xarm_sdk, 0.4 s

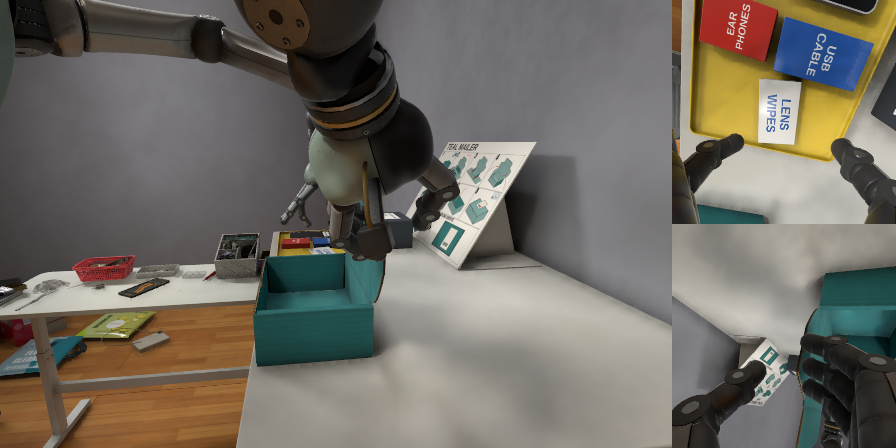R 638 -165 190, 38 62 -69, -93 26 -28, 30, tips 0 -25 145, 23 23 147, 0 23 147, -23 23 147. L 615 342 89, 1 0 -100, 98 18 1, 75, tips 0 51 145, 23 -98 133, 0 -42 144, -23 -102 129. Base. Camera 538 -509 269, 12 97 -22, 99 -12 -1
right.set_servo_cartesian([638.2, -165.2, 189.8, -158.0, 42.3, -90.4])
right.set_gripper_position(204)
right.move_thumb(0.0, -24.8, 145.2)
right.move_index(23.0, 22.9, 146.6)
right.move_middle(0.0, 23.1, 146.6)
right.move_ring(-23.0, 23.0, 146.7)
left.set_servo_cartesian([615.3, 341.7, 88.8, 179.6, 0.0, 100.4])
left.set_gripper_position(507)
left.move_thumb(0.0, 51.0, 145.4)
left.move_index(23.0, -98.0, 133.2)
left.move_middle(0.0, -42.0, 144.0)
left.move_ring(-23.0, -102.5, 129.0)
base.move(0.0, 0.0, 0.0)

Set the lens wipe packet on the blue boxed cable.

right.set_servo_cartesian([638.3, -165.3, 189.7, -158.0, 42.4, -90.4])
right.set_gripper_position(201)
right.move_thumb(0.0, -24.9, 145.1)
right.move_index(23.0, 23.1, 146.6)
right.move_middle(0.0, 23.2, 146.5)
right.move_ring(-23.0, 23.1, 146.7)
left.set_servo_cartesian([613.8, 341.5, 85.9, 179.6, 0.0, 100.4])
left.set_gripper_position(390)
left.move_thumb(0.0, 43.7, 143.2)
left.move_index(23.0, -102.0, 129.0)
left.move_middle(0.0, -34.4, 140.1)
left.move_ring(-23.0, -101.5, 129.9)
base.move(-0.1, 0.0, 0.0)
